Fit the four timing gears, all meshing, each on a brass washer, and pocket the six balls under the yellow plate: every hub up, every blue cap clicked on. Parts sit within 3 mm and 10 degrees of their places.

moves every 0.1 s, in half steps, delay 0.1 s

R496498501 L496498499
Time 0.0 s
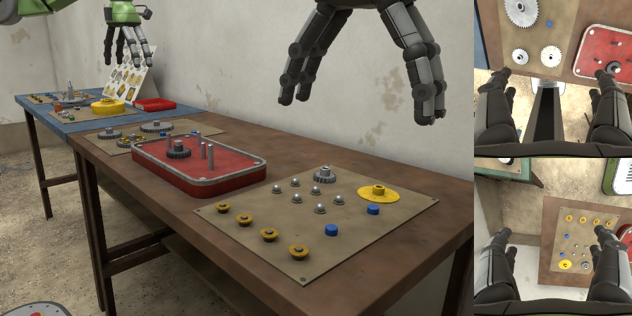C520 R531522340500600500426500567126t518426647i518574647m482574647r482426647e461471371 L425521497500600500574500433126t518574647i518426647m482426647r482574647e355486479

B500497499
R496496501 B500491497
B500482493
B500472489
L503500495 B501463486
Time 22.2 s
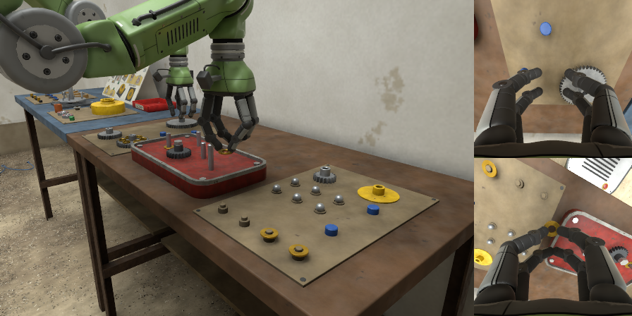C520 R495552411500600499408501538012t519486646i518514646m482505642r482494642e439510361 L454565536500600500437500577035t518525646i518475647m482475647r482526646e405497476

R453486621501436501500i500474487
R453486621503436500500
R453488621503436500500
R453488621501436501500
R453492621501436501500
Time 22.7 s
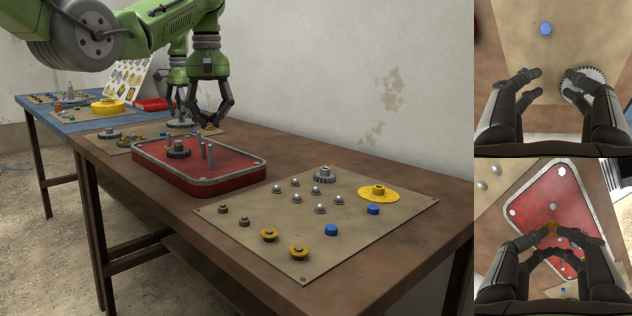C520 R483549445500600499403500478012t519486646i518514646m482505642r482495642e445504381 L454565536500600500437500577035t518525646i518475647m482475647r482526646e405497476

R453498621503436500500
R456512612504442501500
R461528598504450501500
R470540573503464500500
R482542539
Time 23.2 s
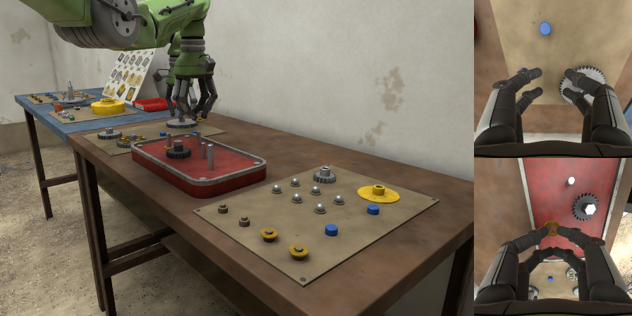C520 R473553471500600498422499438012t519486646i518514646m482505642r482495642e446498398 L454565536500600500437500577035t518525646i518475647m482475647r482526646e405497476

R493532513
R499516501
hold
R500500497503500500500
R500500497
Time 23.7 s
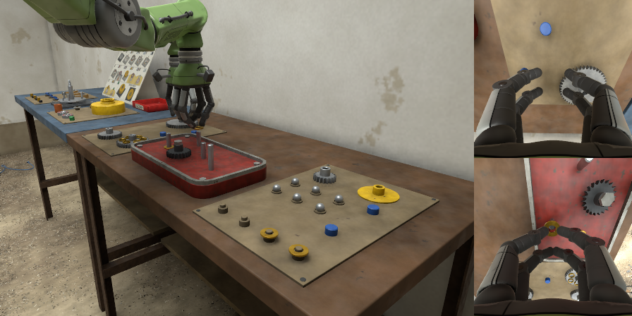C520 R471558474500600499424500435012t519486646i518514646m482505642r482495642e446498402 L454565536500600500437500577035t518525646i518475647m482475647r482526646e404497476

hold
hold
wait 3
R500498494
hold
hold
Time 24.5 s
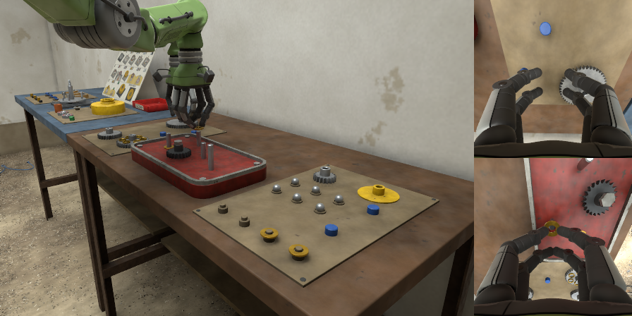C520 R471558474500600500424500435012t519486646i518514646m482505642r482495642e445498401 L454565536500600500437500577035t518525646i518475647m482475647r482526646e405497476

hold
R500500497
R500502497
R499506496
R499510496
R499514496
R500516497
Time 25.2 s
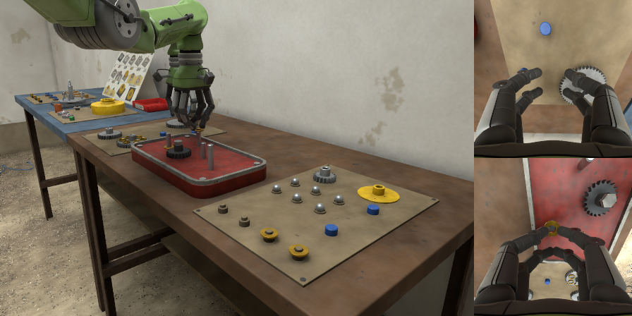C520 R471560474500600500424500435012t519486646i518514646m482505642r482495642e445499401 L454565536500600500437500577035t518525646i518475647m482475647r482526646e405497476

R500522497
R500530497
R499532496
R499530496
R499522496
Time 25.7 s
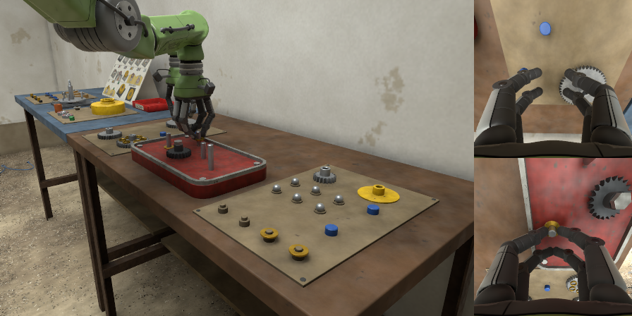C520 R472567474500600500424500435011t518486646i518514646m482505642r482495642e446500401 L454565536500600500437500577035t518525646i518475647m482475647r482526646e405497476

R499512496
R499504496
hold
hold
Rt500516493i500477488m500488494r500512494
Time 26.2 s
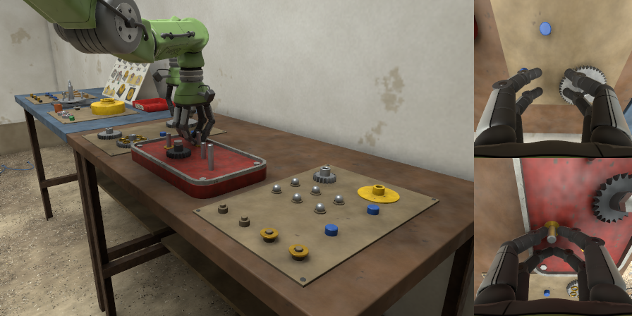C520 R471570474500600500424500435012t518486646i518514646m482505642r482495642e446500401 L454565536500600500437500577035t518525646i518475647m482475647r482526646e405497476

Rt500506496i500489494m500499499r500501499
Rt500496500i500503499m500512503r500488503
Rt500492500i500508500m500516504r500484504
Rt500492502i500510502
Rt500495501i500507501
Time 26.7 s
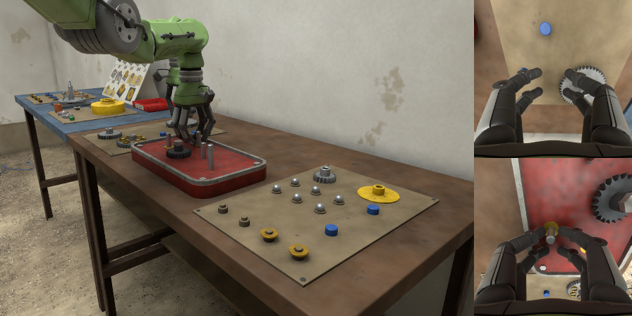C520 R471570474500600500424500435024t518479646i518519646m482519646r482481646e445500401 L454565536500600500437500577035t518525646i518475647m482475647r482526646e404497476

hold
hold
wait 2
R501486496
R502464493
R509442478500506500500t500497500i500503500m500504500r500496500
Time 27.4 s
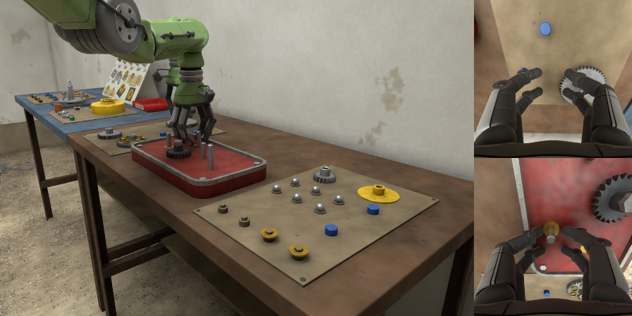C520 R471569474500600500424500435029t518478647i518522646m482521646r482478646e445500401 L454565536500600500437500577035t518525646i518475647m482475647r482526646e405497476

R519430448500516500500
R534434417500530500500t500497500
R544450393499544501500
R550468379499554501500i500501500
R552480375499558501500
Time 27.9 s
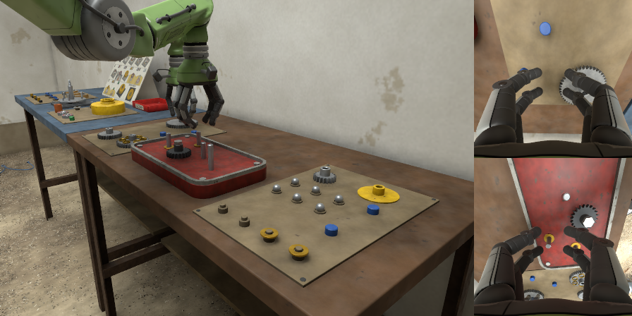C520 R479553456500600501411501455035t518474647i518525646m482525646r482475646e445504385 L454565536500600500437500577035t518525646i518475647m482475647r482526646e405497476

R552488375496558501500
R552494375496556501500e493504435 Le503498503
R552498375497556500500
R552498372497558500500
R553498374497558500500
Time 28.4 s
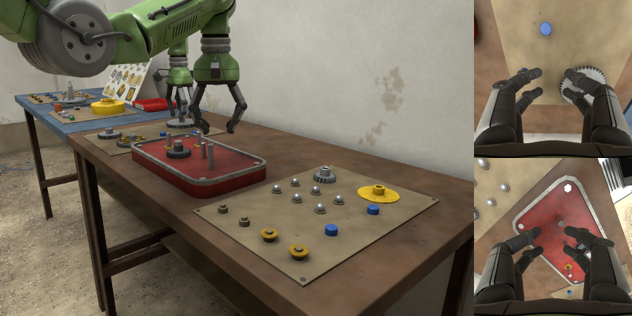C520 R491551428500600501400500498036t518474647i518526646m482525646r482475646e443506370 L454565536500600500437500577035t518525646i518475647m482475647r482526646e405497476

R553500374497558500500
R553504374497558500500
R553508374499558501500
R552516375499556501500
R550526376497556500500
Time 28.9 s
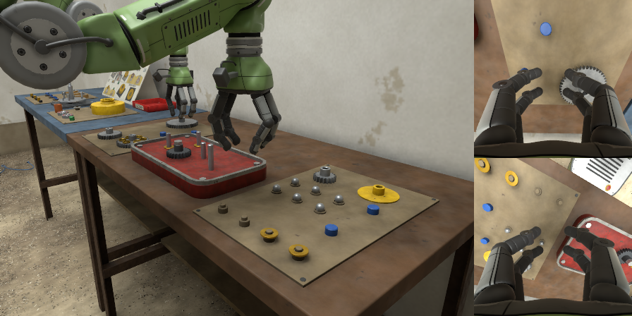C520 R506551393500600501414499552036t518474647i518526646m482525646r482475646e440509358 L454565536500600500437500577035t518525646i518475647m482475647r482526646e405497476

R544544388497550500500
R537560406497540500500
R527564435499526499500
R515558463
R505540485
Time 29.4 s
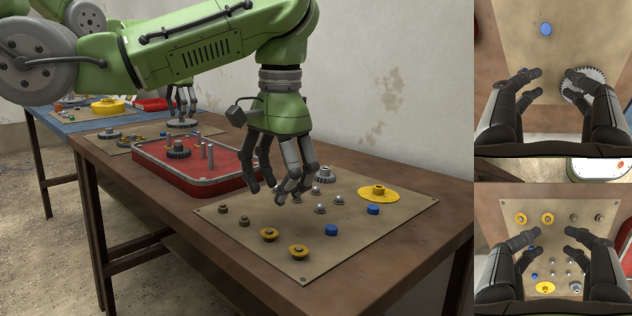C520 R516563371499600501436499577036t518474647i518526646m482525646r482475646e442513355 L454565536500600500437500577035t518525646i518475647m482475647r482526646e405497476

R499520493
hold
R497500500499500499500
hold
hold
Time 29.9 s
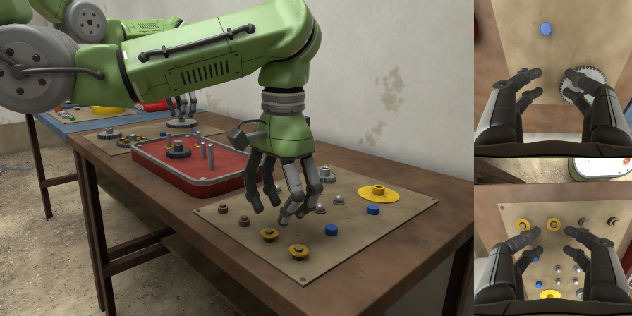C520 R516568369500600500437500578036t518474647i518526646m482525646r482475646e441514355 L454565536500600500437500577035t518525646i518475647m482475647r482526646e405497476

hold
hold
R499498499
hold
R497498500
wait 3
R499514501
